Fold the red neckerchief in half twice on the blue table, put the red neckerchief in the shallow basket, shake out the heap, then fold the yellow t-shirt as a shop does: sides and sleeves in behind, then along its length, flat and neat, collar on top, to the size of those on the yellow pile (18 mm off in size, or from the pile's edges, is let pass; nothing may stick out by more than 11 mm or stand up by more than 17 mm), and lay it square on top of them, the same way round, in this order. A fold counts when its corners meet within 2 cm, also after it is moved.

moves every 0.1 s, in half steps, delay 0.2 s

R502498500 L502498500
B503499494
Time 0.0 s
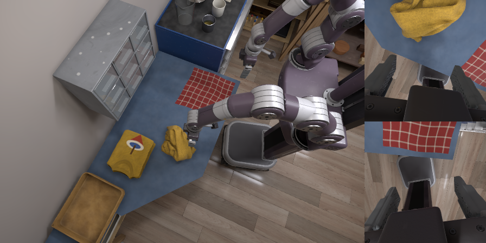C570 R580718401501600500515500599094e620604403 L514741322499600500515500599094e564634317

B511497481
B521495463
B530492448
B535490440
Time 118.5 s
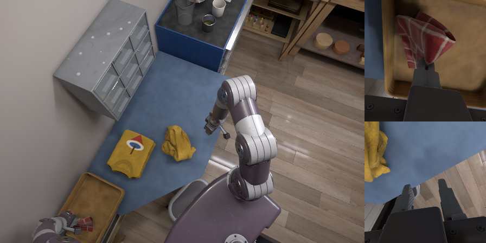C570 R541762334500600500571500571044e544635325 L371776225500600499542501591003e416667216

L520534540493500504500
L519530538493500504500
L519526535494500503500
L519522532496500504500
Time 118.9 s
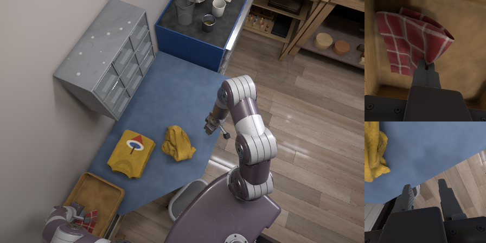C570 R541762334500600500571500571044e544635325 L374784234497600494542507590003e418673224

L517520531494500503500
L517518531494500503500
L517516531493500504500
L517516528493500504500
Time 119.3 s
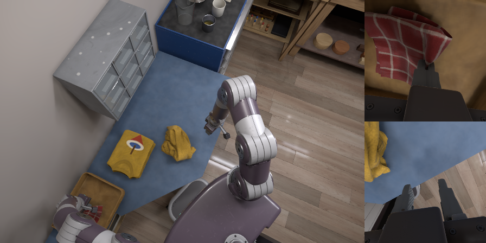C570 R541762334500600500571500571044e544635325 L378789241495599489542512590003e421678230

L514516528494502503500
L514514525494500503500
L511510523496500504500
L510506516497500503500
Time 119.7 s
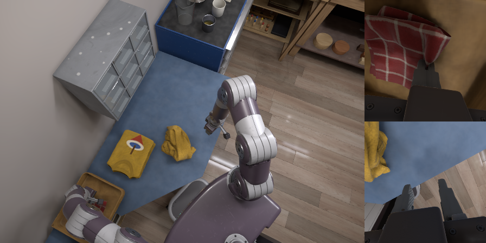C570 R541762334500600500571500571044e544635325 L381793248493598484542518589003e424683236

L507504513497500503500
hold
hold
L501498499
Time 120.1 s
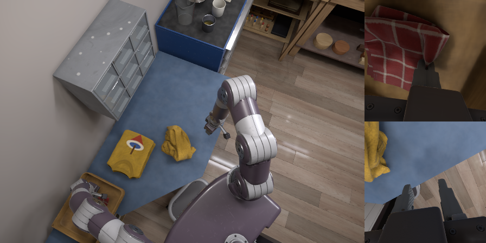C570 R541762334500600500571500571044e544635325 L383795251491598481541521589003e426685239

hold
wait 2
L503498500501500499513
L504498504501500499531
L504498507503500497500
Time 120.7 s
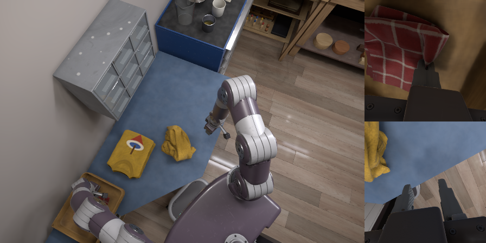C570 R541762334500600500571500571044e544635325 L383795252491598482542520589020e426685239

L504500507504500499509
L504500504
L504498504501500499500
L504496504501500499500
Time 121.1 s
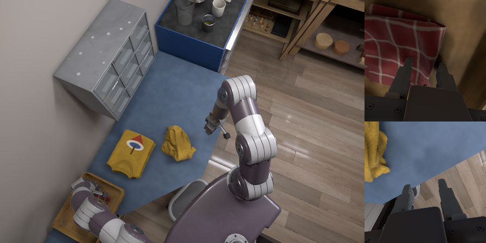C570 R541762334500600500571500571044e544635325 L384795253492598484542518589043e426685239

L504492504
L503484500503500500500
L503476497504500499504
L501466496506500497500
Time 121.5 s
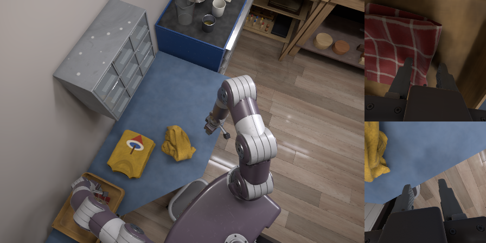C570 R541762334500600500571500571044e544635325 L384793254493599485542516589043e426683239

L503458494507500496506
L504452493507500496500
L503452492507500496505
L504454487507500496500
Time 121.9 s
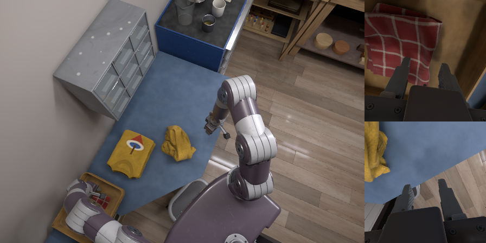C570 R541762334500600500571500571044e544635325 L385784253495599490542511590055e424673238

L506454480507500496506
L508452472507498496500
L511450466507500496506
L513452462506500497500
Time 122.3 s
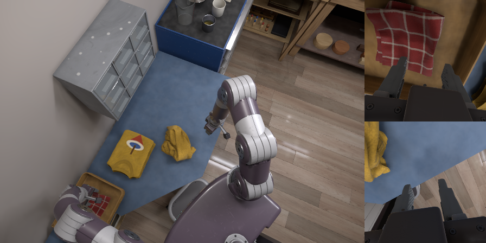C570 R541762334500600500571500571044e544635325 L386775249498600495542505590061e423661233

L513456462506500497503
L510464467
L508474475503500497500
L506486486
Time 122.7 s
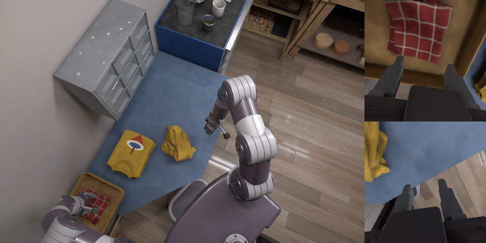C570 R541762334500600500571500571044e544635325 L388765241499600500543501590070e424650227

L503494494
hold
L501498499
L501500496500500500487
L497514489
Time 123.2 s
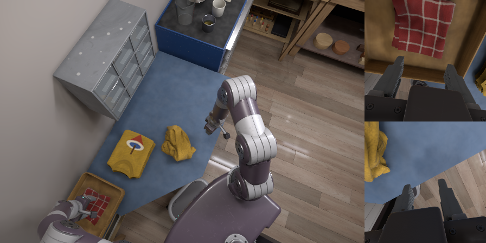C570 R541762334500600500571500571044e544635325 L388764240500600500543500590070e424648226

L494530480500500500471
L491542475
L490546473500500500483
L490548470
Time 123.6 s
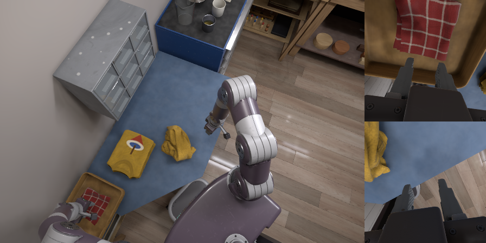C570 R541762334500600500571500571044e544635325 L387770237500600500543500590039e421654224

L491550472499500501487
L493548473
L493546476501500501500
L493542482
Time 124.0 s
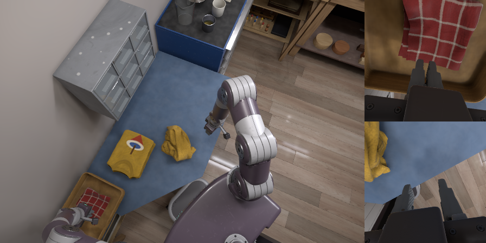C570 R541762334500600500571500571044e544635325 L384783230500600500543500590009e418664221

L496538487
L499534493
L500530494499500501503
L501528496499500501503
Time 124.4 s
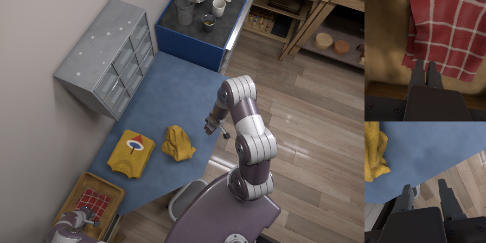C570 R541762334500600500571500571044e544635325 L383790228501600500543500590009e417673218

L500524497501500501496
L500518497
L500512497
L501506499
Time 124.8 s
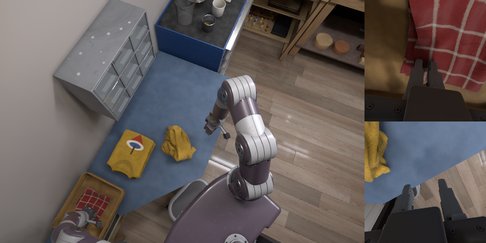C570 R541762334500600500571500571044e544635325 L383796227500600500543500590012e417678218

hold
L503502500500500500497
hold
L501500499500500500507
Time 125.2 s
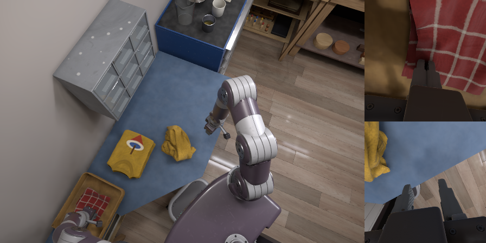C570 R541762334500600500571500571044e544635325 L383797227500600500543500590000e417679218

hold
hold
L503498500
L503496500
L503496500
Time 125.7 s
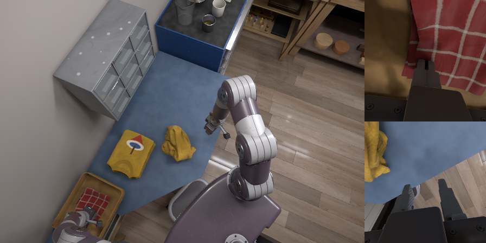C570 R541762334500600500571500571044e544635325 L383797227500600500543500590004e417679218

L503496503
L504498507
L504498510
L504498510
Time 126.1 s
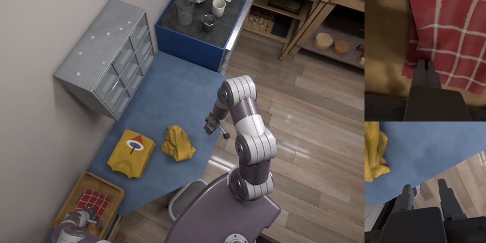C570 R541762334500600500571500571044e544635325 L383796228500600500543500590004e417679219

L503498508
hold
hold
hold
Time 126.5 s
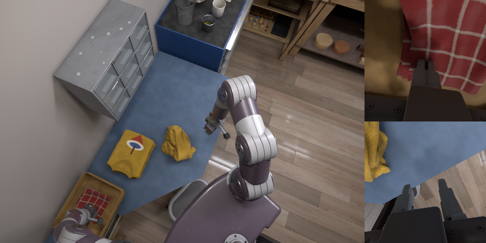C570 R541762334500600500571500571044e544635325 L384797230500600500543500590004e417679220

hold
L501500499
L501500501
L504498504
L504498507
L503498508
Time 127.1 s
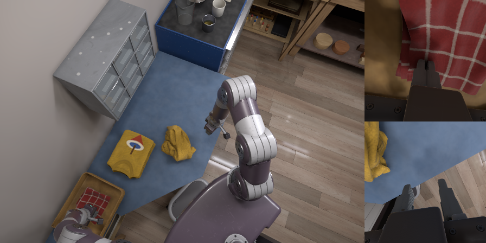C570 R541762334500600500571500571044e544635325 L384797230500600500543500590004e418679220

L503498508
L504498507
L504498504
hold
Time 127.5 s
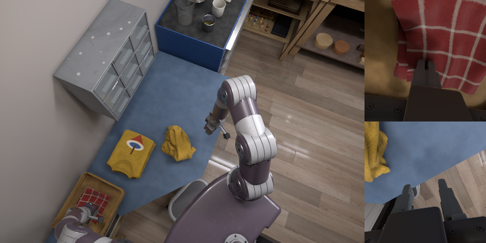C570 R541762334500600500571500571044e544635325 L384797232500600500543500590004e418679221

hold
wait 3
L501498501
hold
hold
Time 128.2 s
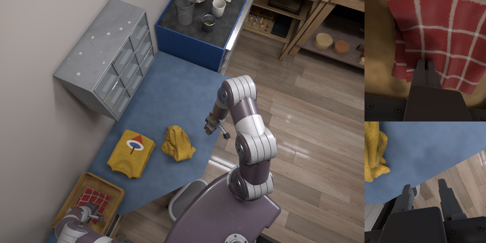C570 R541762334500600500571500571044e544635325 L385797233500600500543500590004e418679222

hold
L499498499
L496498499
L494498500
L493498499
L492498500
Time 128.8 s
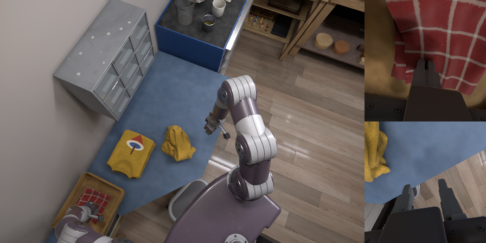C570 R541762334500600500571500571044e544635325 L384797233500600500543500590004e418680222

L492498500
L494498500
L496498499
hold
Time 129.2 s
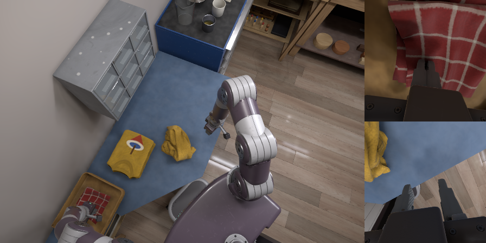C570 R541762334500600500571500571044e544635325 L382797233500600500543500590004e418681221

hold
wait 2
L500500500
L501500501
L500500503
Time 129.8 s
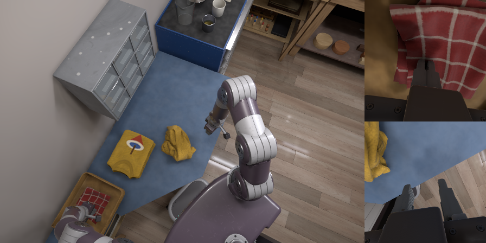C570 R541762334500600500571500571044e544635325 L381797233500600500543500590004e418681221

L500498506
L499498507
L499498507
L500498508
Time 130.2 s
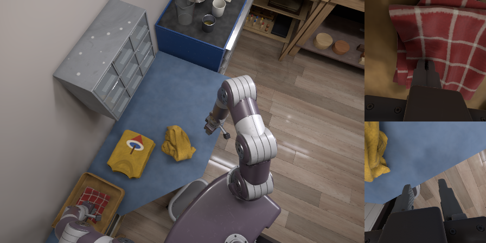C570 R541762334500600500571500571044e544635325 L381797234500600500543500590004e418682222

L500498508
L499498507
hold
hold
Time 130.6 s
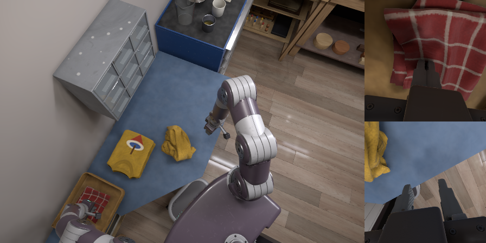C570 R541762334500600500571500571044e544635325 L380797236500600500543500590004e418683223

hold
L501490499
L503482497500500500507
L506484491
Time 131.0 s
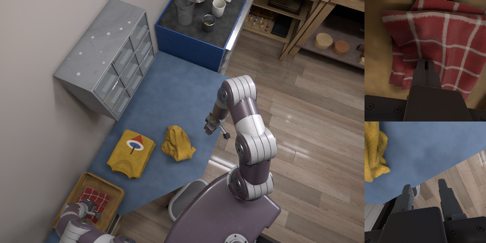C570 R541762334500600500571500571044e544635325 L380796236500600500543500590004e418682223

L507488487500500500519
L514490480
L517490472500500500516
L521494467
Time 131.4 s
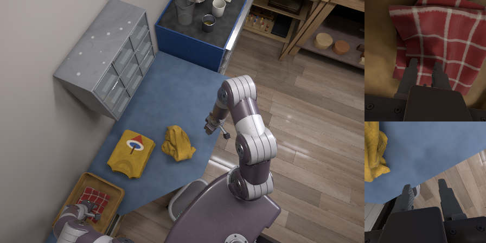C570 R541762334500600500571500571044e544635325 L382793233500600500543500590041e418678222

L520494469501500499507
L515496476
L511498483
L506506491
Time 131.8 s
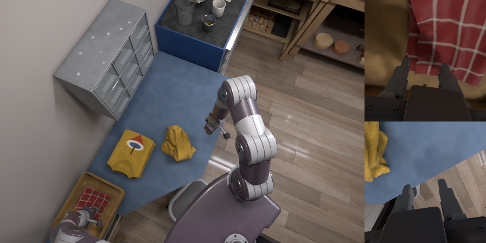C570 R541762334500600500571500571044e544635325 L386793228500600501543499590050e417674218

L503516497
L503520500
L501518499
L501510499
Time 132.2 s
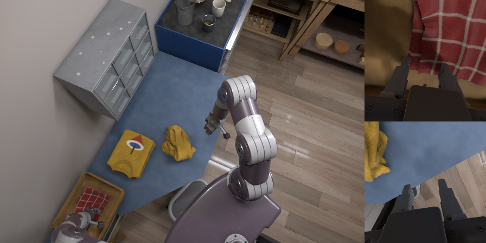C570 R541762334500600500571500571044e544635325 L386796227501600501543499590050e417677218

hold
hold
L501502499500500500497
L501500499500500500508
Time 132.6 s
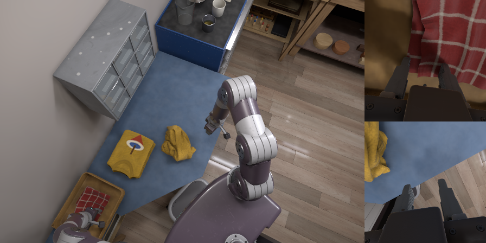C570 R541762334500600500571500571044e544635325 L386797227500600501543499590050e417678218

hold
hold
L501502499500500500496
L501502496
L500500494500500500495
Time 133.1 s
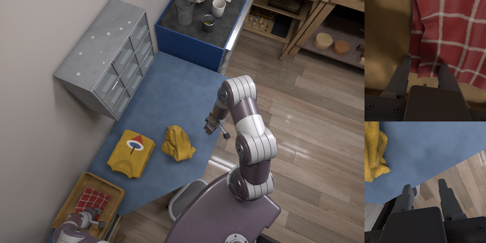C570 R541762334500600500571500571044e544635325 L386797227500600501543499590045e417678218

L500500494
L500502494500500500496
L500502494
L500500494500500500497
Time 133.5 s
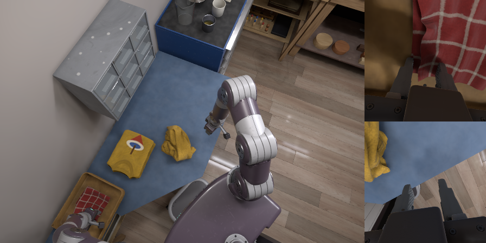C570 R541762334500600500571500571044e544635325 L386797226500600501543499590037e417678217

L500500494
L500502494
hold
hold
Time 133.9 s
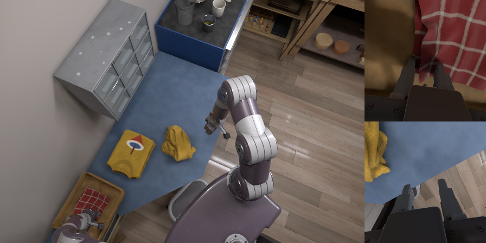C570 R541762334500600500571500571044e544635325 L385797225500600501543499590034e417678216

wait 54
L501492499
L504480499499500501505
L504472501
L504468501
